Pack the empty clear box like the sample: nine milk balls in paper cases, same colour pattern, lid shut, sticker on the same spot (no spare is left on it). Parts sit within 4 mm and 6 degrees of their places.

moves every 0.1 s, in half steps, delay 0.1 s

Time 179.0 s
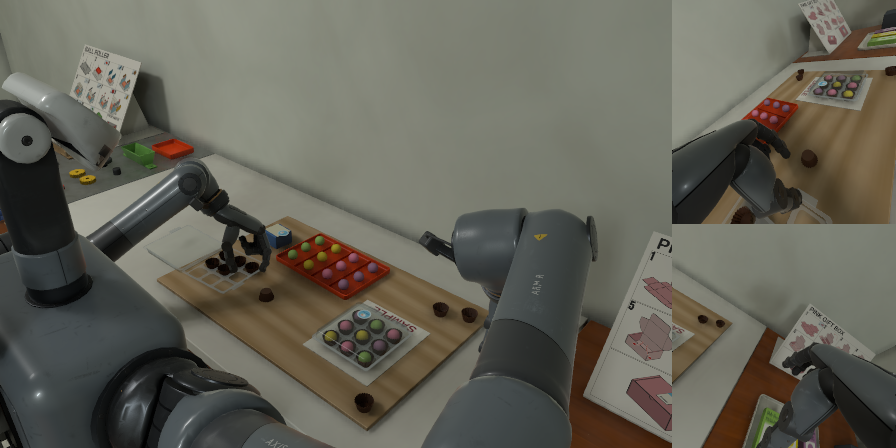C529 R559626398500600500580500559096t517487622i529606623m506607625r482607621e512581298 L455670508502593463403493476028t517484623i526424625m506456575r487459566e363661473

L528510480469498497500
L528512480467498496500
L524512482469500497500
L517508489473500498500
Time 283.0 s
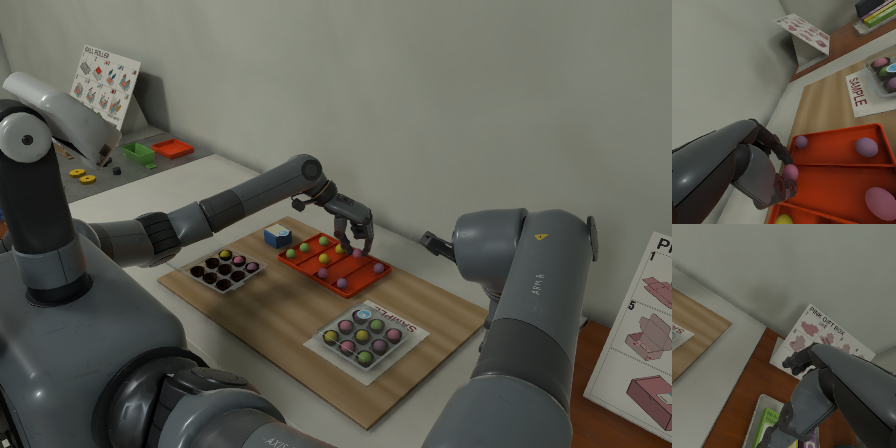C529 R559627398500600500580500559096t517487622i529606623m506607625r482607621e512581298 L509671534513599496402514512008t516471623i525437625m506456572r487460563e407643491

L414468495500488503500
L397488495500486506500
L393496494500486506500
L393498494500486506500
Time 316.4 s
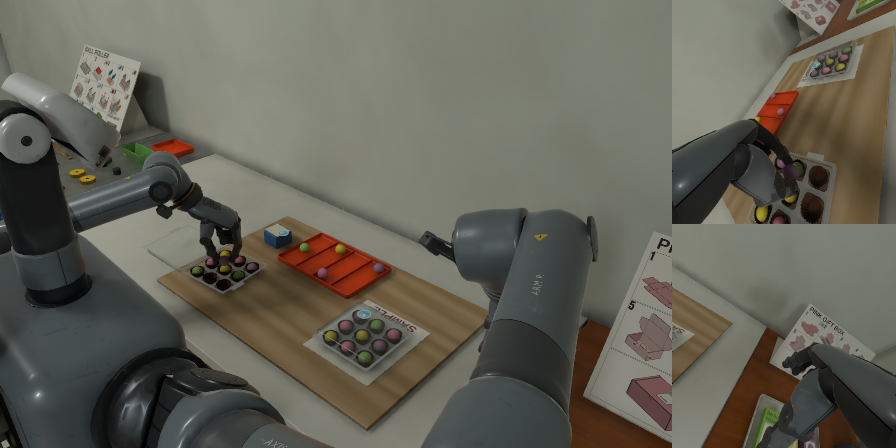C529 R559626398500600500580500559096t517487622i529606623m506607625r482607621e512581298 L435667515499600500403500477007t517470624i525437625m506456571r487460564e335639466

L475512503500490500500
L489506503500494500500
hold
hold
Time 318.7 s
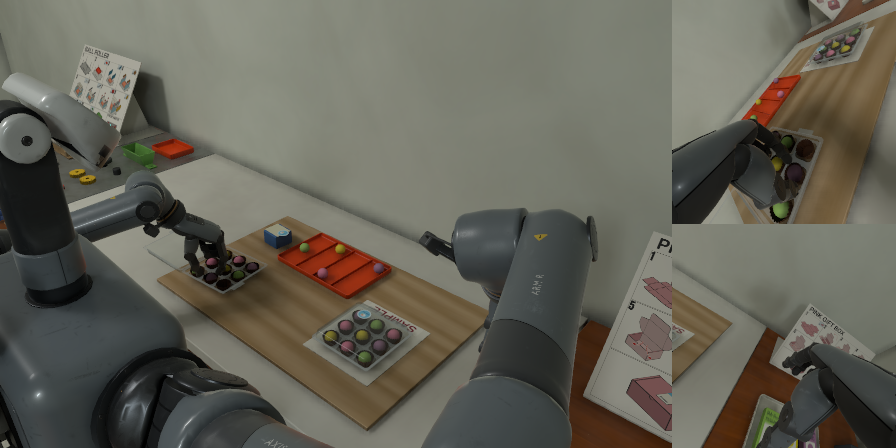C529 R559626398500600500580500559096t517487622i529606623m506607625r482607621e512581298 L430675515500600500405500470015t516475624i525432625m506456572r487460565e333643461

Lt500500499
L500498500m500500501r500500501
L506484500
L516468501
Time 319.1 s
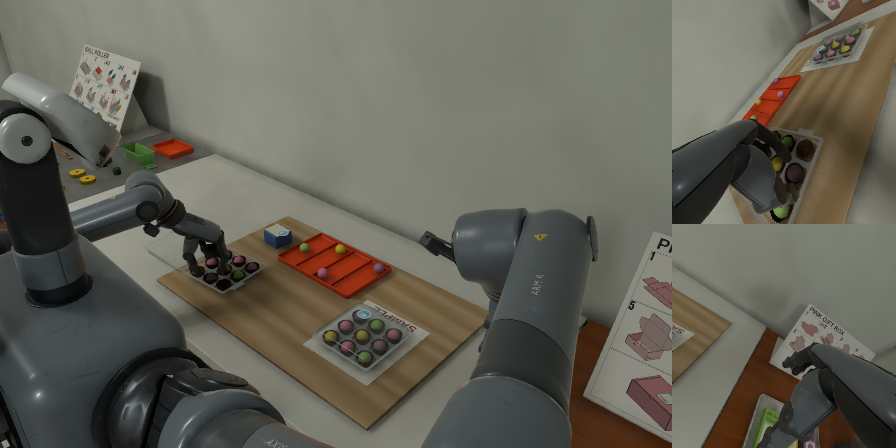C529 R559626398500600500580500559096t517487622i529606623m506607625r482607621e512581298 L430674515500600500405500470016t517476623i526431625m506456575r487460567e333642461

L537458503500500503500
L561458505499500504500
L588472506499500507500
L605488509499500510500e577470587
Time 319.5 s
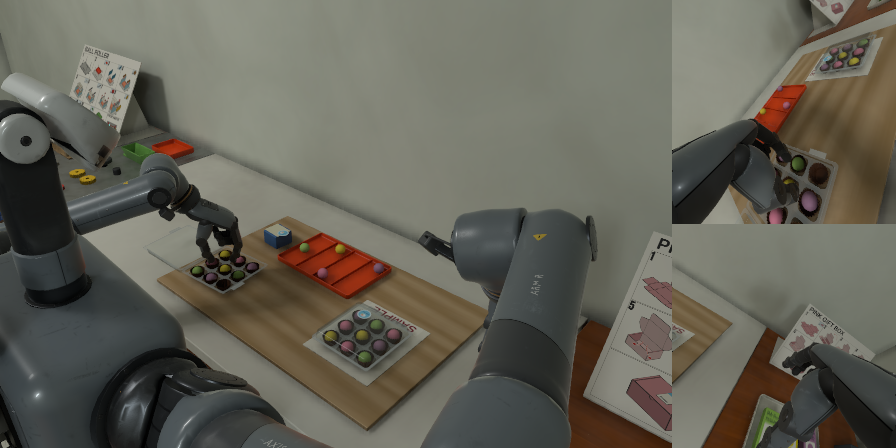C529 R559626398500600500580500559096t517487622i529606623m506607625r482607621e512581298 L446666516495600499405495470016t517476623i526431625m506456575r487460567e341636474

L610498509499500510500e596488580
L613500509500500508500e606506567
L615502508500500508500
L613502506500500508500
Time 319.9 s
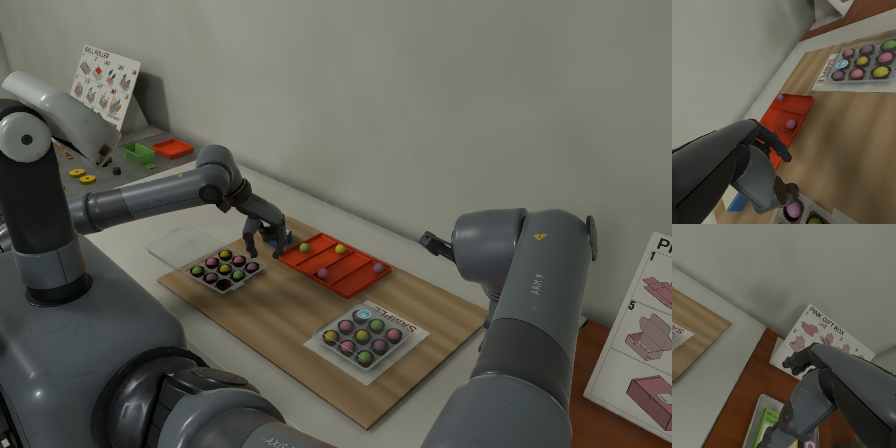C529 R559626398500600500580500559096t517487622i529606623m506607625r482607621e512581298 L467666518488599498405488470016t517476623i526431625m506456575r487460567e364636490

L615508505500502508500
L610516503500502508500
L586522502501500507500
L559524500500500506500
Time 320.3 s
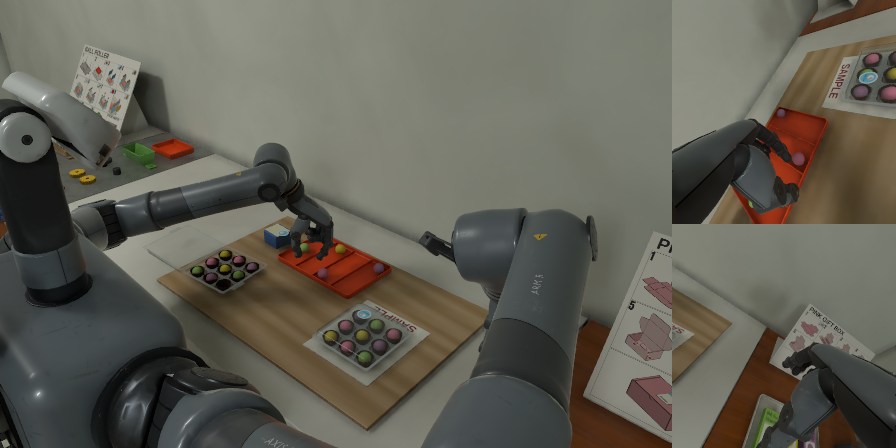C529 R559627398500600500581500559096t517487622i529606623m506607625r482607621e512581298 L489668519481598498407481470016t517476623i526431625m506456575r487460567e389638495

L534518500
L516510499500502500500
L504506499
L500502500500500500500
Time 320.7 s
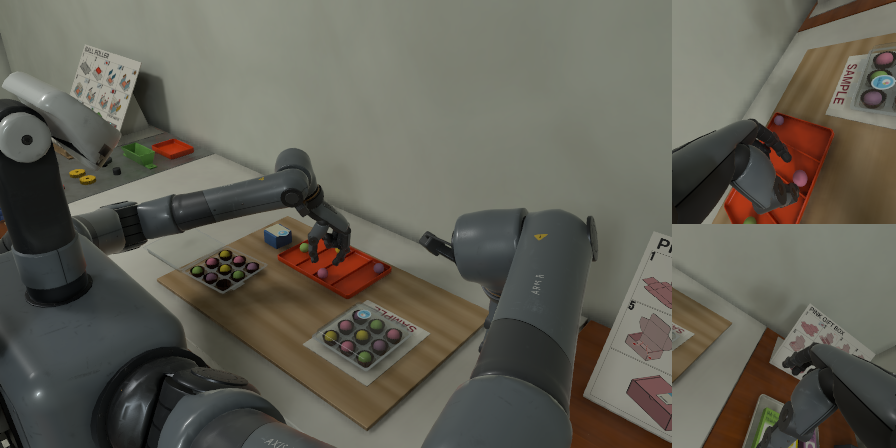C529 R559626398500600500580500559096t517487622i529606623m506607625r482607621e512581298 L493671519479598498407480471016t517476623i526431625m506456575r487460567e395639494

hold
hold
hold
L496518499t501499500i500503499
L493536499t501498500i500504499m500500498r500500498
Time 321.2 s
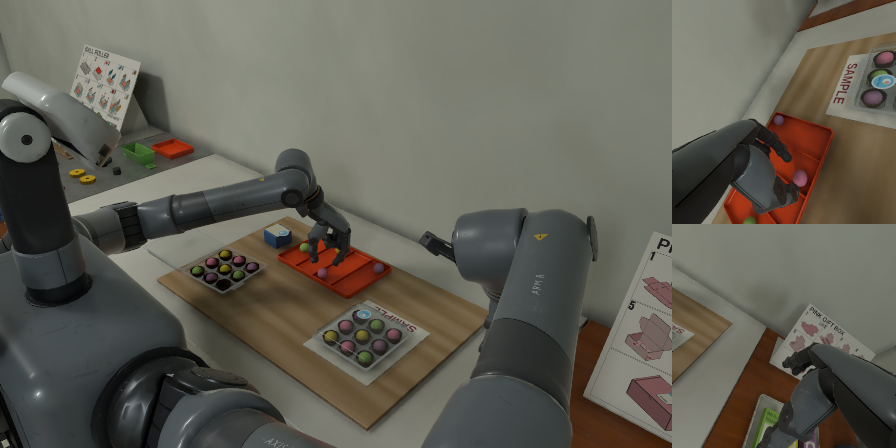C529 R559626398500600500580500559096t517487622i529606623m506607625r482607621e512581298 L493674519479598497407479470015t517476623i525432625m506456575r487460567e394639494

L493534499t500499500i500502500m500500501r500499500
L496522499t500499500i500501500m500500499r500500499
Li500499500m500500501r500500501
L500502500i500499500
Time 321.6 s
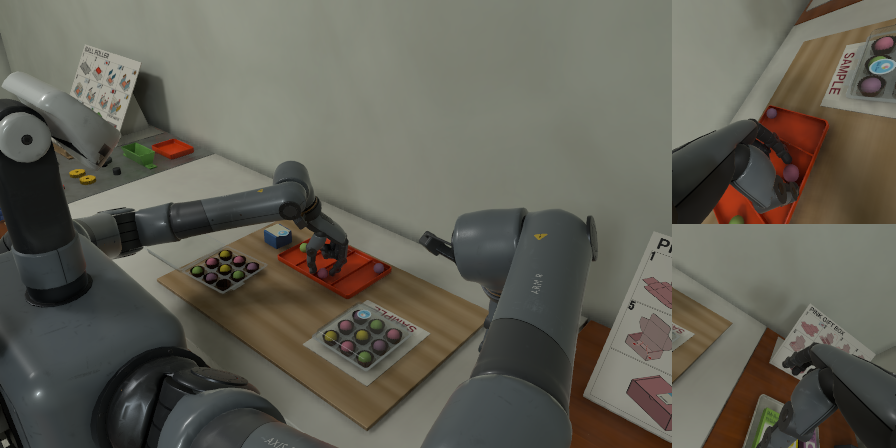C529 R559626398500600500580500559096t517487622i529606623m506607625r482607621e512581298 L492678519479598497407479470014t517475623i525434625m506456574r487460566e393641493

L500500500
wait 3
Lt500496500i500504500
hold
Lt500496500i500504500
Lt500497500i500504500
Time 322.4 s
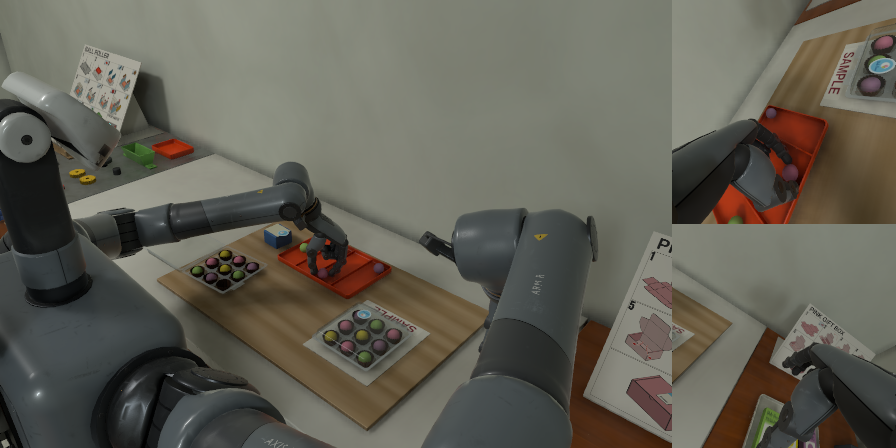C529 R559626398500600500580500559096t517487622i529606623m506607625r482607621e512581298 L492678519479598497407480470009t517472623i525436625m506456575r487460567e393641493

Lt500501500i500500501
Lt500499499i500502499m500500499r500500499
L497492500m500500498r500500498
L494478500t500496500i500504499m500500497r500500497
